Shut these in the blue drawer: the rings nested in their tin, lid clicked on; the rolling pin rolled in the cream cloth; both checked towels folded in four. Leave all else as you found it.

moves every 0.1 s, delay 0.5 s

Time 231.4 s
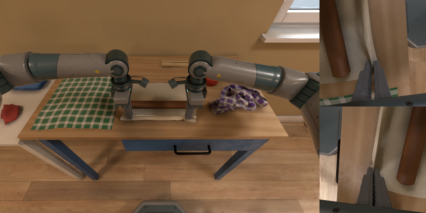C551 R532639347500600494501506600002e613578324 L467639348500600494499494400007e386564327 E500550

R500488513488500500500e484481512 L500488511488500500500
R500489514488500499500e480482513 L500489512488500500500
R500491514488500499500e480481512 L500489513488500500500
R500492515489500500500e479481512 L500491514489500500500
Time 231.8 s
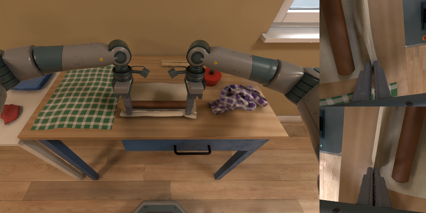C551 R532634350500598480501520598002e609576327 L467634352500598480500480402007e390562330 E500550

R500494515489500500500e477481512 L500493514489500500500
R500495515489500500500e473482513 L500496515489500500500
R500497515489500500500e472483512 L500498515489500500500
R500498515490500500500e468489513 L500500514489500501500
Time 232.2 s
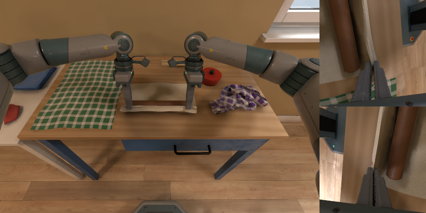C551 R532631354500595468501532595002e605571330 L467631355500595468500468405007e394560332 E500550

R501500515490500500500e468494511 L500501513490500501500e533503511
R500501514491500500500e467499509 L500502512490500500500e533501511
R500503512491500500500e466501509 L500503512491500500500e535501510
R500503511492500500500e465503508 L500503510492501500500e533502509
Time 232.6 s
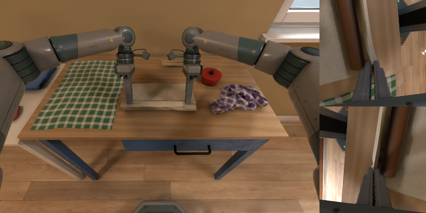C551 R532630360500589454500546589002e596563335 L467629361500589454500454411007e403561335 E500550

R500504509493500500500e466505507 L500504509493501500500e533503509
R500505508494500500500e467505507 L500504507494500500500e531504507
R501504506495500499500e469505505 L500504506494500500500e530504506
R500502503496500499500e476503503 L500502504
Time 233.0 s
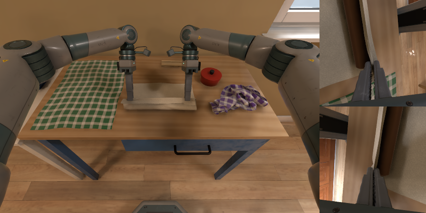C551 R533630364500584445500555584002e590562337 L467630365500583445500445417007e410562337 E500550

R500501501
hold
R500499498500499500500
hold
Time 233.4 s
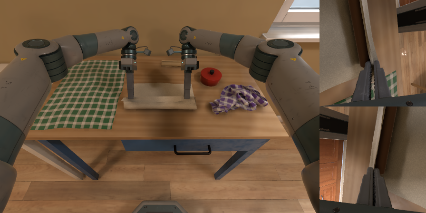C551 R532632368499578438500562578002e580562339 L467631368500578438499438422007e419562340 E500550

L500499498
hold
hold
R500498497500500500508 L500497497500500500503
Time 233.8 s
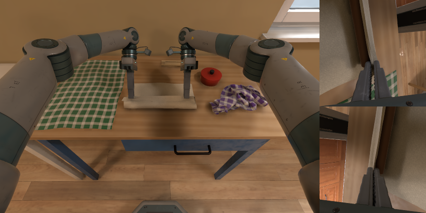C551 R532632369500577436501564577002e576563340 L467632369500577436499436423007e424562340 E500550

R500496496500500500518e497496500 L500496496500500500513
R501495495 L500495495e503495501
R501494494500500500510 L500495494500500500510e502495501
R500495494 L499495494e501496501
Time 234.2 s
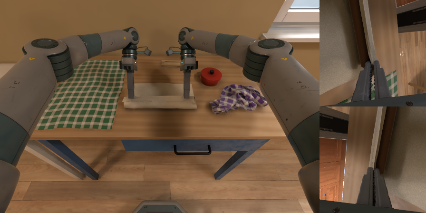C551 R532632369500577436500564577002e576562340 L467632369500577436499436423007e424562340 E500550

R500495494500500500510 L500495494500500500510e500498500
R500495494 L500495494e499500500
R500494494500500500510 L500494494500500500510
R500494494 L500494494
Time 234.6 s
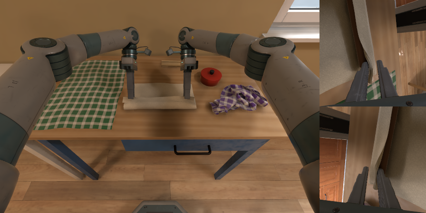C551 R533631368500577436500564577030e577561340 L467631368500577436499436423030e423561340 E500550

R500494494 L500494495e500495499
L500496496
hold
hold
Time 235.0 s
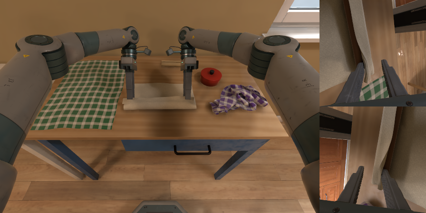C551 R532630366500577436500564577050e579560339 L467630366500577436499436423049e421559340 E500550

hold
hold
hold
R500499498
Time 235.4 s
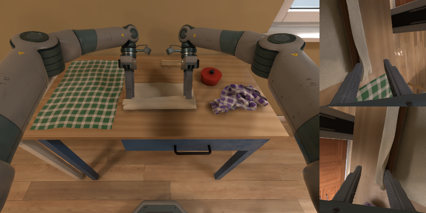C551 R532628365500577436500564577050e580559339 L467628366500577436499436423049e420557340 E500550

hold
hold
L500498499
R500498499 L500496500
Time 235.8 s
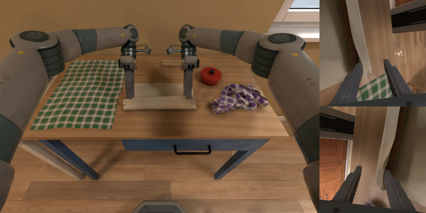C551 R532628365500576436500564576050e580559339 L467628365500576436499436424049e420557340 E500550

R500497499e495497500 L500492502
R500495500e494494500 L500489504
R500494501e491492502 L499485506e514491502
R500492503501501500500e492493502 L497481508e513486503
R500491504503502499500e495490501 L493478509502500500500e508483501
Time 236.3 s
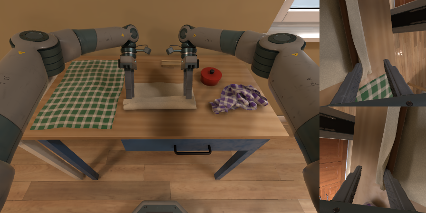C551 R532628365500576436500564576050e580559339 L467628366500576436499436424049e420557340 E500550

R499490505506504497500 L488477509504500500500e498483499
R499489506508506496500 L483478507507500500500e487479497
R498488507510507495500 L478480504509500500500e476479494
R497487508512509494500 L475482503511500500500
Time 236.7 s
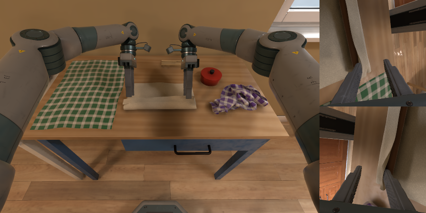C551 R532627366500576436500564576050e579556340 L467625367500576435499435424049e422554340 E500550

R496485507513510494500 L474483502511500500500
R494485506513510494500 L473484501511500500500
R492486505514511495500 L473484501511500500500
R490486504514512495500 L472485500511500500500
